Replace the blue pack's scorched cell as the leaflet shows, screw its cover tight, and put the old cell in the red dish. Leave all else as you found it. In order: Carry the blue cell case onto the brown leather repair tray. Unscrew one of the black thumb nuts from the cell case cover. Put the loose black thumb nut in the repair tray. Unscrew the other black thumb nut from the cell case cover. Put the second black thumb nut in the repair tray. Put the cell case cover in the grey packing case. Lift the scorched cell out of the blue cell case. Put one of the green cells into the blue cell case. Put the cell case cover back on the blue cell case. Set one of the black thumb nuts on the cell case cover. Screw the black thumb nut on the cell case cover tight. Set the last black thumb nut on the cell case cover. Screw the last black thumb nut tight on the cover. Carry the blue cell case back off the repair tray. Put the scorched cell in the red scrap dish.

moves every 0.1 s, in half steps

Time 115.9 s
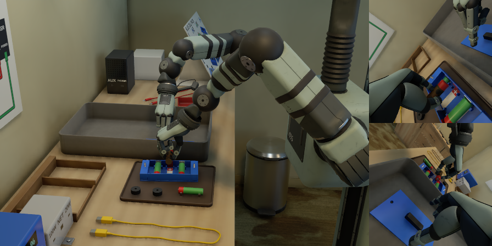C523 R487637559499600501483501401055t512494604i514586605m505537571r491534556e546579616 L488635514500600500600500498005t513473604i513449605m505462553r492464547e538548464

Rt500496499
Ri499501500
Rm500500498
R502494499t500501500i499494501 L501494497
R501474497t501504501i500490501 L503474490500502500500
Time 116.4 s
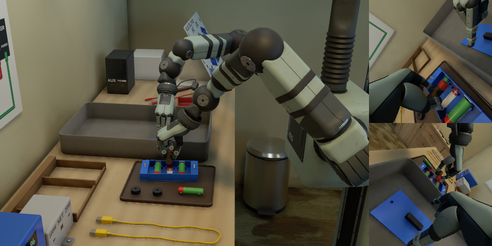C523 R486637559499600501483501401059t512490603i513587605m505537562r491534556e546579616 L488634514500600500600500498005t513473604i513449605m505462553r492464547e538548464

R503450492t500508501i500489501 L507456478500506500500
R509436469t500510501i500491500 L517458444500516500500
R514434441t500511500i500492499 L527472408500524500500e514480385
R518458414499498498500t500511500i500491500 L530484388500530500500
R523484393499496498500t500511500i500490500 L530492383500532500500
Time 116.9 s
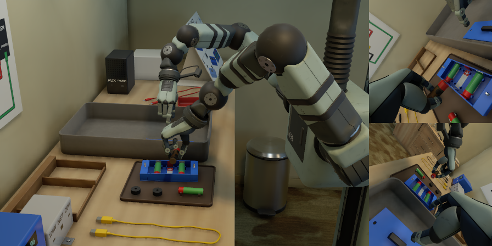C523 R489623547500600501484500401037t513504604i513571605m505537562r491534556e545572612 L493626497500600500598500481005t513473604i513449605m505462553r492464547e544542440

R525496387t500511500i500490500 L533494385500532500500
R526498389500498500500t500510500i500495500 L533494385500532500500
R526500387t500498500e453490450 L535494384500534500500e564558347
R525500386500498500500t500502500i500493499m500500499r500500499e449490440 L534494382500534500500
R525500387500496500500t500499500i500498500m500499500r500499500e453486432 L532494381500532500500
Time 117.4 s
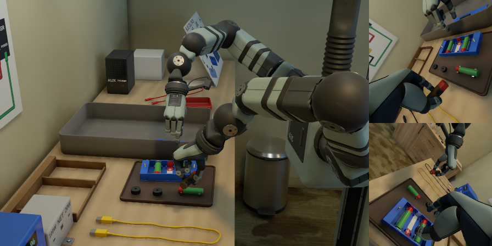C523 R496623516500600501486501401024t512512605i513561605m505537562r491534555e533568598 L502625464499600500587501451005t513473604i513449605m505462553r492464547e561554398

R526500389498496501500t500505500e455486427 L531492385499532498500e579610393
R524510395t500503500i500499500m500500501e456492425 L531492392499532498500e564624416
R520524407498498501500t501508499i501493499m500500499r500501499e461502427 L528494399498530501500e551614442
R514542441t500502500i500501500m500501500r500501500 L524496416498524501500e537586467
R506550476t500501500 L519496437497516499500e521554483
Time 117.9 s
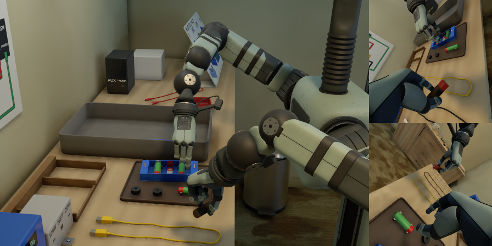C523 R502628489500600500489500401015t513519604i513556605m505536562r491534555e522567580 L511624436499600501570502429005t513473604i513449604m505462553r492464547e579584378

R504534499m500500501 L509496469497508499500e509520495
L503496492
hold
L503498501499500498500
hold
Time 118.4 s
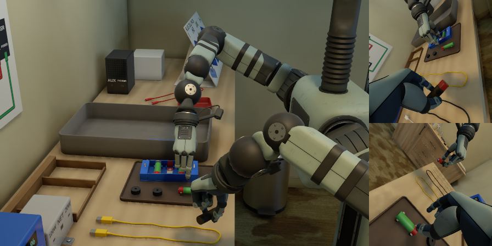C523 R502632489500600500489500401018t513518605i513561605m505537563r491534555e521569579 L512624432500600500567500426005t513473604i513449605m505462553r492464547e580587377

hold
Lt503484494r500499500
hold
R501498504 L501498504
R500498506
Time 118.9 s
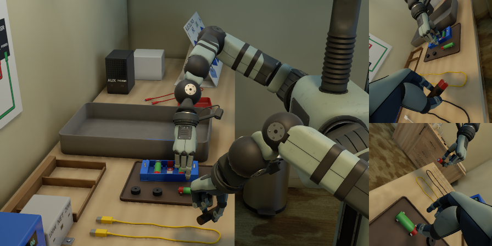C523 R502632489500600500489500401018t513518605i513561605m505537563r491534555e521569579 L512624432500600500567500426005t514473604i513448605m505462553r492463547e580586377

L501498504
hold
R503500501
hold
R503506503
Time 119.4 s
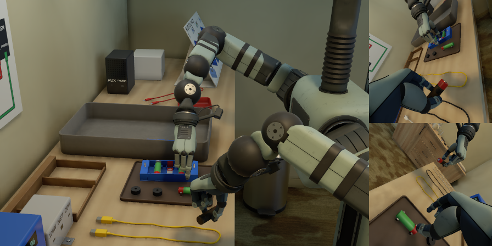C523 R502633489500600500489500401018t513518605i513561605m505537563r491534555e521569580 L512624432500600500567500426005t514473604i513448605m505462553r492463547e580586377

R506520504
R506534504
R506538504
R506538504 Lt501485495
R504534505501500502500
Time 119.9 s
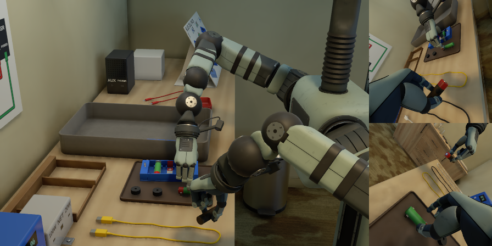C523 R503642490500600500489500401018t513518605i513561605m505537563r491534555e519573580 L512624432500600500567500426005t514473604i513448605m505462553r492463547e580586377

R503528503t500501500i500499500
R503524503t500506499i500495499m500500499r500500499
R503518501t500502500i500499500m499500500r500499500
Rt500504500i500497500m499500500
Rt500503500i500497500m500500501
